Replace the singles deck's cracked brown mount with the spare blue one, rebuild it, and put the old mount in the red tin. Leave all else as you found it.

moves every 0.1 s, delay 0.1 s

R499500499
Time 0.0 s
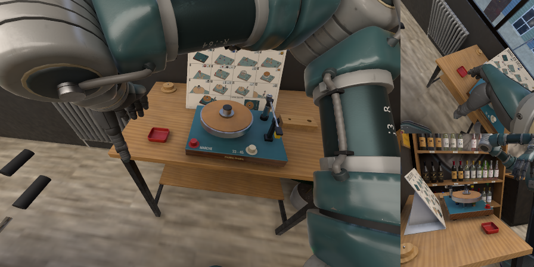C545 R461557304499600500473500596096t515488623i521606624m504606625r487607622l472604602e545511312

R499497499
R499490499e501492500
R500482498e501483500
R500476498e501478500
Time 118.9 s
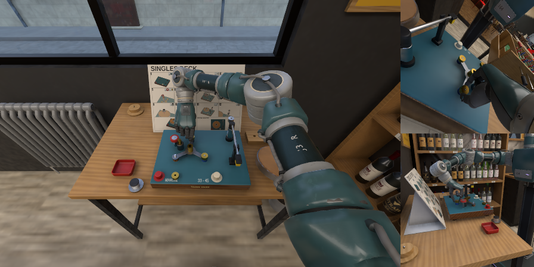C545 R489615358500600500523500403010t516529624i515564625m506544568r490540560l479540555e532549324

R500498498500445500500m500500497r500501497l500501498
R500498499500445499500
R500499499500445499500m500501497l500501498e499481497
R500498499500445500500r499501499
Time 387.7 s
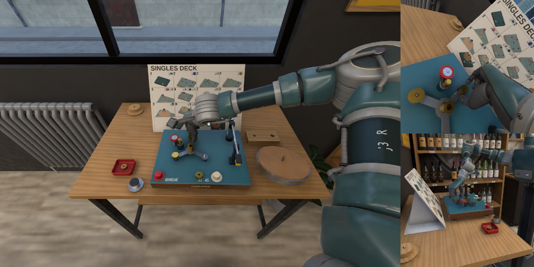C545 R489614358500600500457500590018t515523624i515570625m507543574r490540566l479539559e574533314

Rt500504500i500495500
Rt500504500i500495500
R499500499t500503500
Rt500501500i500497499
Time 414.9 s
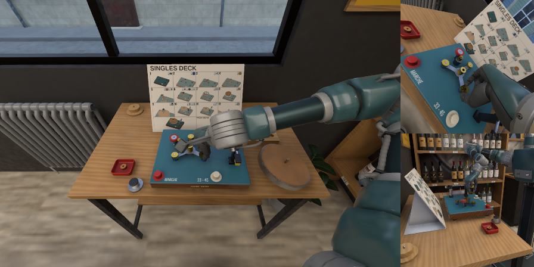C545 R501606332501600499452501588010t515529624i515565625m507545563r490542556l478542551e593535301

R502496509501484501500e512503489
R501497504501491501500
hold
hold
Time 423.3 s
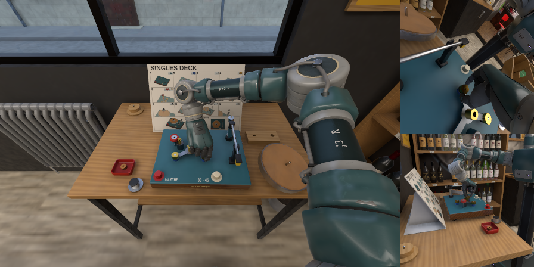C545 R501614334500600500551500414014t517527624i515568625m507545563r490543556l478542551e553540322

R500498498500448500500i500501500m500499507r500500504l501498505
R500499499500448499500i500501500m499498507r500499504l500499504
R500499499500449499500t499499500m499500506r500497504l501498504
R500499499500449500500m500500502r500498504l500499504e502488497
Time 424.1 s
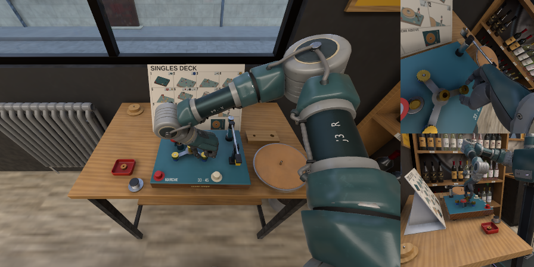C545 R502614335500600499588500548017t515524624i515570625m506543572r490540565l478539559e555531320

R500499498500449500500
R500499499500449500500
R499500499500448501500e552510482
R499500499499448501500e557520478
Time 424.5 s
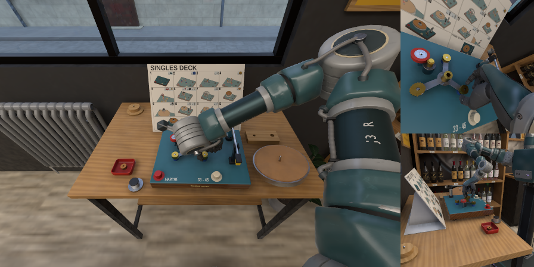C545 R502614335500600500530500595017t515524624i515570625m506543574r490540566l479539560e572530314

R500500499500449501500e559525473
R500500500500452501500
R499500500501470501500
R499499501501489501500
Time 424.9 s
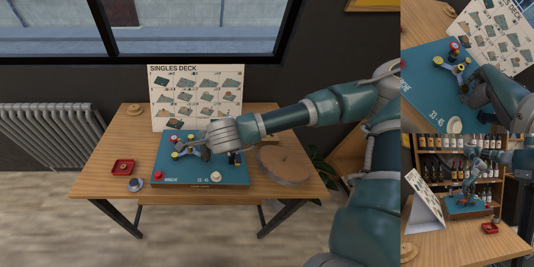C545 R502614335500600500460500592017t515524624i515570625m506543574r490540566l479539560e590537305

hold
hold
hold
hold
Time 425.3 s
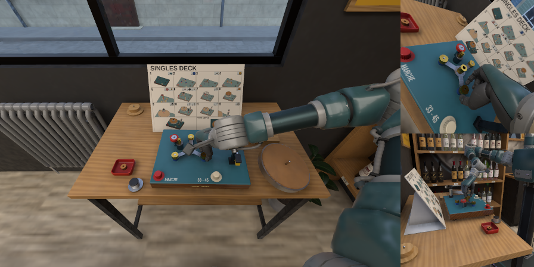C545 R502614335500600500457500590017t515524624i515570625m506543574r490540566l479539560e591537304

hold
hold
Rt500499500
Rt500503500i500495500
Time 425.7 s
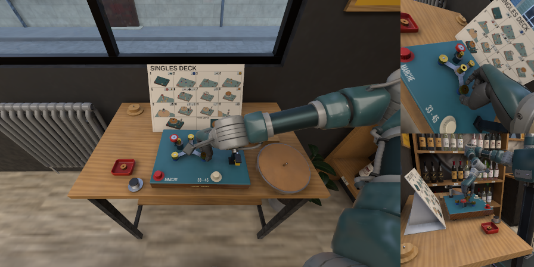C545 R502614335500600500457500590017t515524624i515570625m506543574r490540566l479539560e591537304

hold
Ri500495500
Rt500503501i500496500
hold
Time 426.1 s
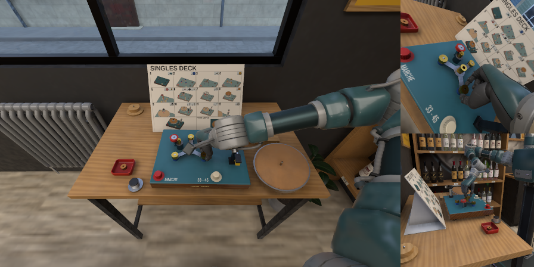C545 R502614335500600500457500590012t515527624i515565625m506543574r490540566l479539560e591537304

Rt500499500i500499500
Rt500504498i501494498m500500499l500500499
Rt501510497i502489497m500500497r500500497l500500498
Rt501514496i502485495l501500497
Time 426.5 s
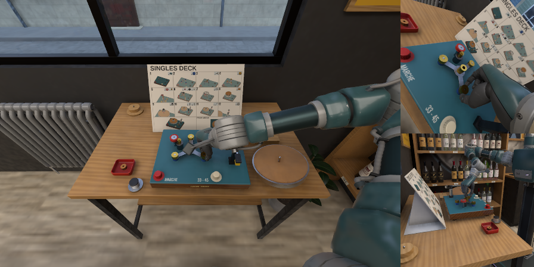C545 R502614335500600500457500590011t516527624i515564625m506543573r490540566l479539559e591537304

R499499498i502486496m500500497r500500497
R499499498500514500500m500500497r500500497l501501497
R499499498500535500500m500500497
R499499498500548499500t501512497m500500497r500500497l500500498e458495527
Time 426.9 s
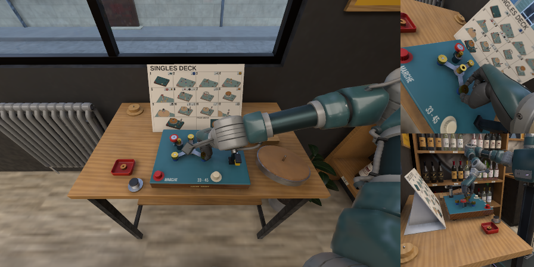C545 R502614335499600500471500596009t515529624i516563625m507543569r490540562l479539556e586537308

R499499498500552499500m500500497r500500497l500500498
R499499498500554499500
R499499498501554499500m500500497r500501497l500501498e453502521
R499499498501553499500
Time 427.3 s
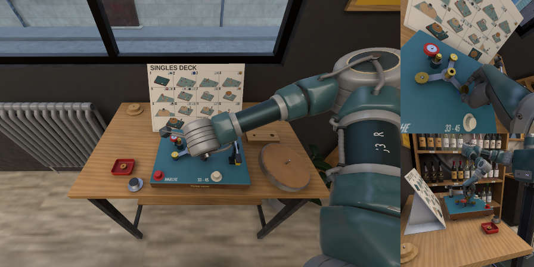C545 R502614335499600500545501589010t514529624i516563625m507543566r490540559l479540553e566536318

R499499497500553499500e461498511
R499499498500554500500t504512497m500501498r500501499l500501499e463487506
R498499498500554500500e470491504
R498499499500553500500
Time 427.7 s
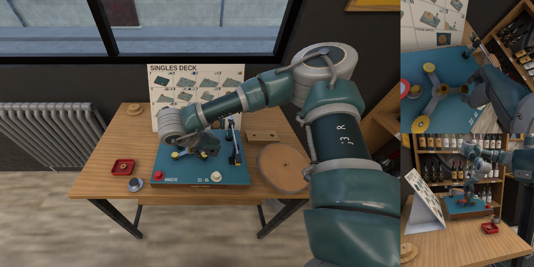C545 R502614334500600500595500531010t515529624i516563625m507544563r490541557l478541552e551534321

R498499499500553500500t502512497m500501500r499502499l500501499e490511504
R498499499500553500500
R498499499500553500500
R499500500500553500500e511509500
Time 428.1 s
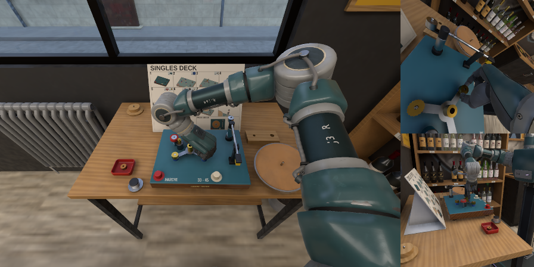C545 R502614334500600500589500455010t516529624i516563625m507545563r490543556l478542551e550539323

R499500500500553500500
R499499500501553500500
R499500500501553501500
R499500500501553501500
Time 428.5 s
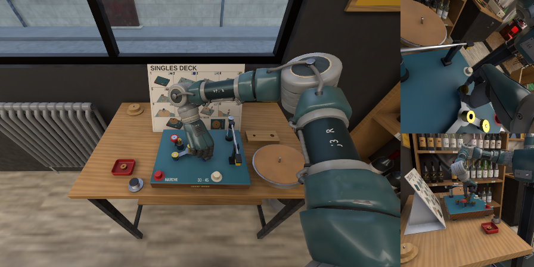C545 R501614334501600500532500405010t515529624i516563625m507545563r490543556l478542551e559542321

R500500500500553501500
R500500500500539500500
R500500499500518500500
R499500499
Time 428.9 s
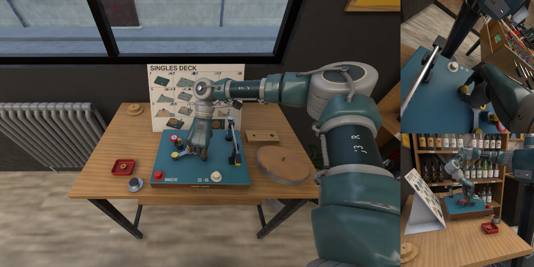C545 R501614335500600499468499405010t515529624i516563625m507545563r490543556l478542551e569543318

hold
hold
hold
hold
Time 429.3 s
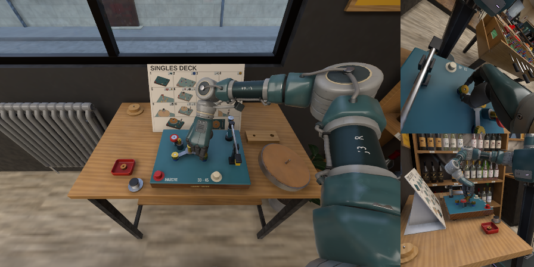C545 R501614335500600499468499405010t516529624i516563625m507545563r490543556l478542551e570543318

R500500499501495500500t502510497i502488496
R500500499501488500500t501504499i501495499
R499500499500472500500t500499500i500501500
R499500499500457500500
